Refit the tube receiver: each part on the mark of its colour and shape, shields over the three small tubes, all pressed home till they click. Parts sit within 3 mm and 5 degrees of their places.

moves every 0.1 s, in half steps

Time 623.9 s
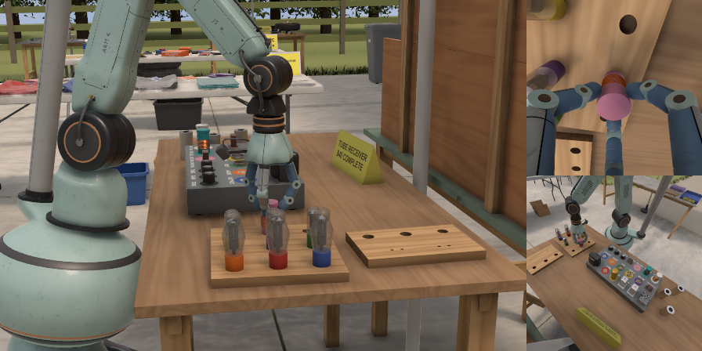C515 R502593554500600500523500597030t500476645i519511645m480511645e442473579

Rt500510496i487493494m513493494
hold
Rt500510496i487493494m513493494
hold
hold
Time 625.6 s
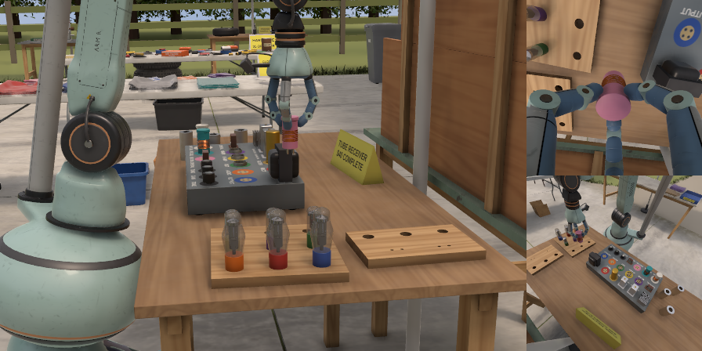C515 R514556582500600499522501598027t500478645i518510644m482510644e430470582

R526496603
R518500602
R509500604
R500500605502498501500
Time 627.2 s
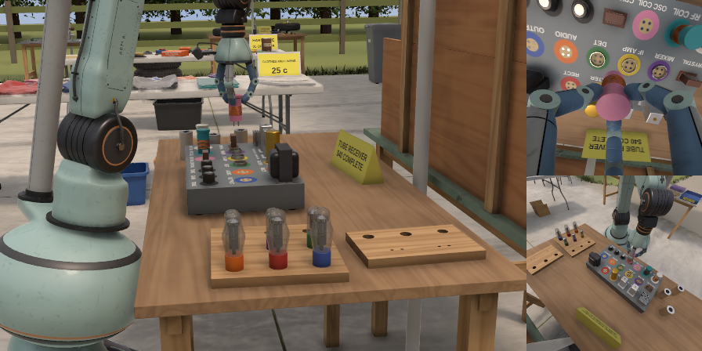C515 R480556656501600499519501598027t500478645i518510644m482510644e434472585

R411530541
R417546537
R435566526
R453578516
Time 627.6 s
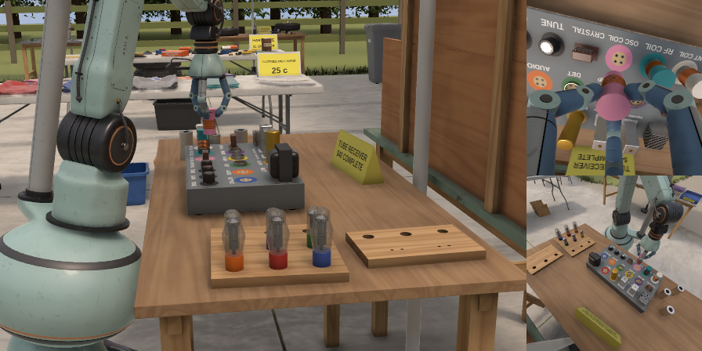C515 R463567663501600499519501598027t500478645i518510644m482510644e434472587

R474570509
R491552503
R498528499
hold
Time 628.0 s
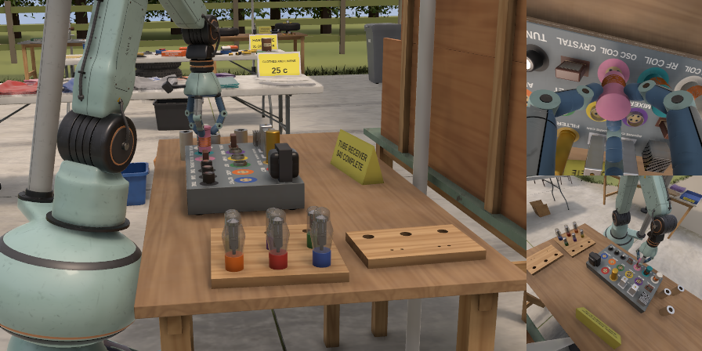C515 R461576664500600499519501598027t500478645i518510644m482510644e436473591

hold
hold
hold
R501504498501498503500
R501506498
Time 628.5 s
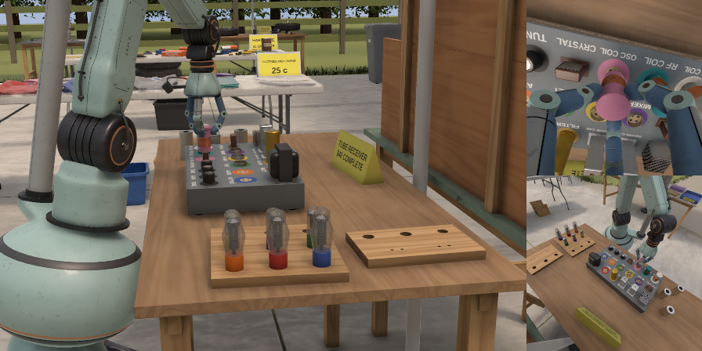C515 R461577664499600500518500598027t500478645i518510644m482510644e436473591

R500508500
R500510500
R500510500
R500510500
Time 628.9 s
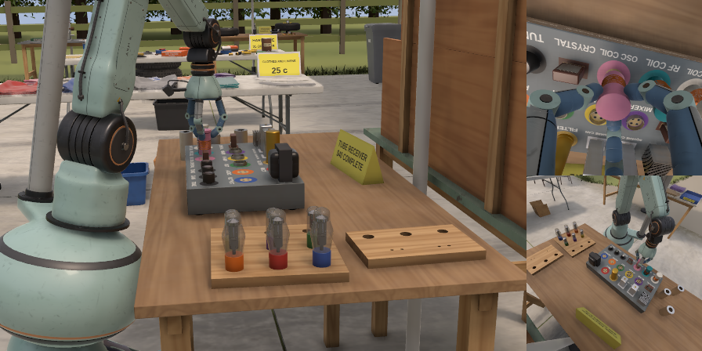C515 R461579664499600500518500598027t500478645i518510644m482510644e436473592

R498510499
R500510500
R500510500i487494495m512492495
R500508500
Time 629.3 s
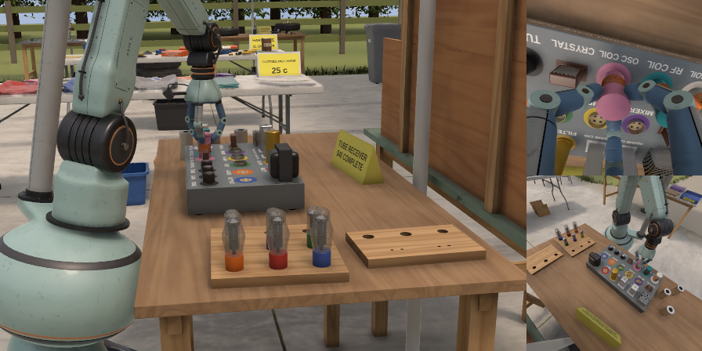C515 R461581664499600500518500598027t500478645i518510645m482510645e436473593

hold
hold
R500506500t500517492i478489487m521488487
R500512500t500526486i469483477m531483477
R500514500i469483477m531482477
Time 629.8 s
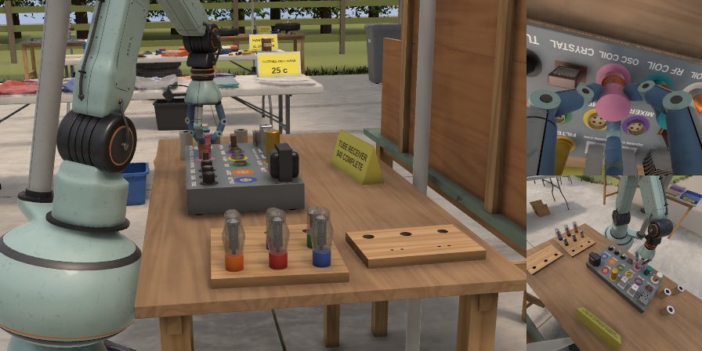C515 R461581664499600500518500598025t500478644i517510644m482509644e436473593

R500518500m531483478
R500522500
R500524500i470483478
R500528500
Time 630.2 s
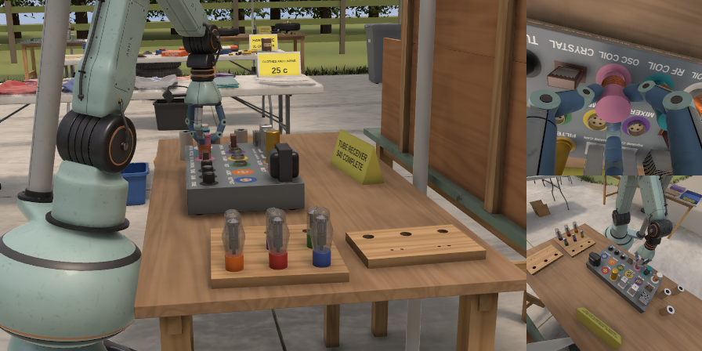C515 R461582663499600501518500598025t500479644i517510643m482509644e437474594

R500532500
hold
hold
R500516500t500519491i476486486m524487486
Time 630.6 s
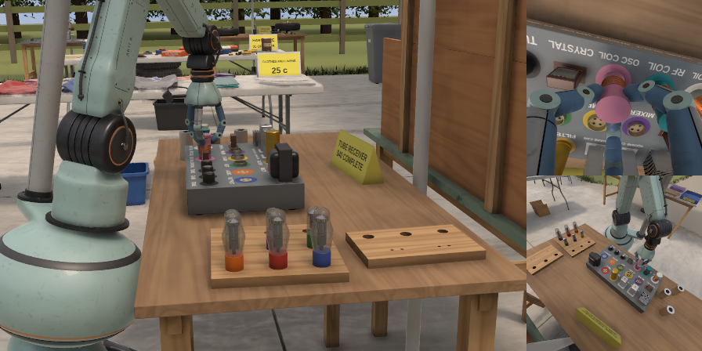C515 R461582663499600501518500598025t500479644i517510643m482509643e437474594

R500504500t500507497i491495496m509495496
R500502500t500499500i501500500m499500500
R500500500t500497500i502501500m498501500
R500496500t500496500i503502500m497502500
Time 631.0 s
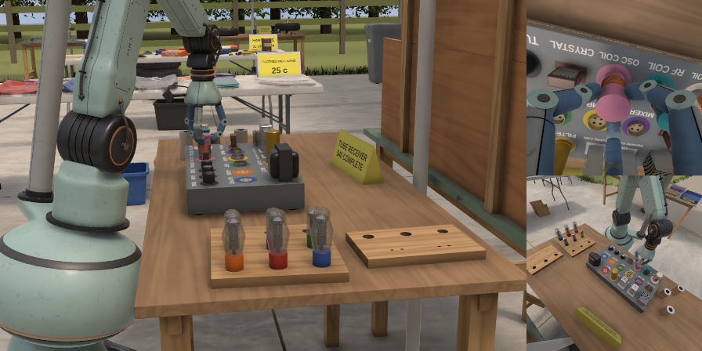C515 R461582663499600500518500598030t500476645i519511644m480511644e436474593

R502490501
R500470500i502501500m498501500
R503452497t500498501i504502501m497502501
R517452486500502500500i503502501
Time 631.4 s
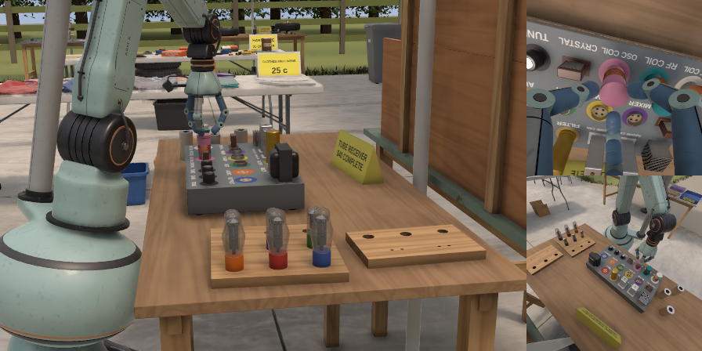C515 R462574663499600500518500598037t500473645i522512644m477512644e435473591

R536462474500506500500t500496501i503502502m497503502
R558474456500510500500t500501500i497499500m502500500
R576482438498512499500t500498501i502502501m498502501
R579490429498512499500t500504500i495497499m505497499
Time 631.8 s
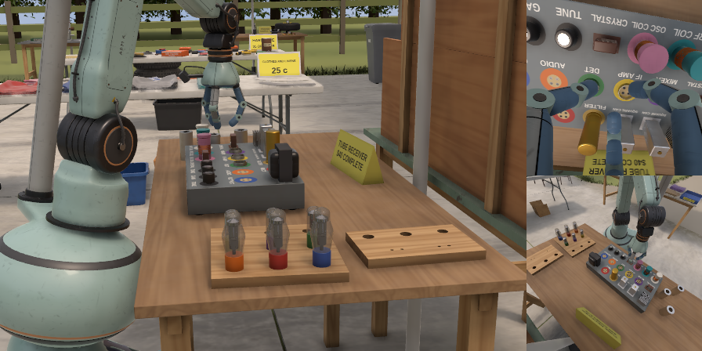C515 R475569652499600500525500597040t500471646i523514645m476514645e434471585

R577496424498512499500t500499501i503502501m498501501
R576500419498512499500
R572500418499514497500
R567500414499514497500
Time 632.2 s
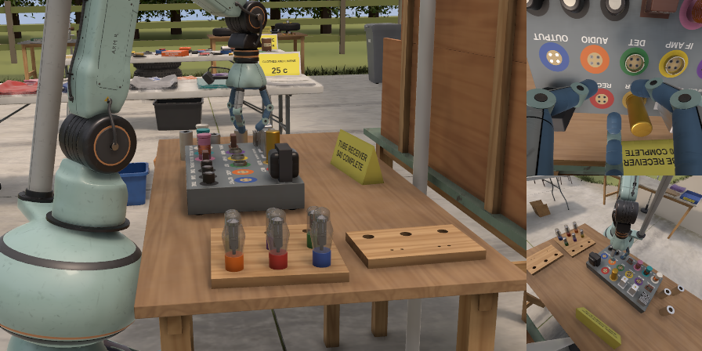C515 R491568634499600500535500594042t500471647i525515646m475514646e432471582

R562500411498514499500
R557502407498514499500
R551502405499514497500
R545500399499514497500
